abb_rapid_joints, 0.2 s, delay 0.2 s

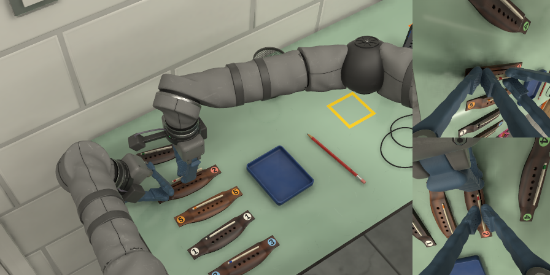R joints 73 9 -81 61 -141 106 132, 621 -24 39, 0 0 -100, 92 -40 0, 2. L joints 66 10 -67 37 127 -98 28, 638 30 18, -20 -54 -82, -29 -76 58, 0. Camera 183 425 1007, 39 -46 -80, -78 -62 -2
T_ROB_R: MoveAbsJ [73.1,8.6,-81.4,61.2,-141.0,105.6,131.8], vmax, fine, tool0;
T_ROB_R: g_MoveTo 1.6;
T_ROB_L: MoveAbsJ [66.4,9.7,-66.9,37.0,126.7,-97.9,28.3], vmax, fine, tool0;
T_ROB_L: g_MoveTo 0.0;

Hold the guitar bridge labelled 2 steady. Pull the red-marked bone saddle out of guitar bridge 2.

T_ROB_R: MoveAbsJ [73.6,8.5,-81.4,61.1,-140.8,106.0,131.5], vmax, fine, tool0;
T_ROB_R: g_MoveTo 0.0;
T_ROB_L: MoveAbsJ [66.0,9.2,-67.0,35.8,126.2,-97.4,27.4], vmax, fine, tool0;
T_ROB_L: g_MoveTo 0.5;
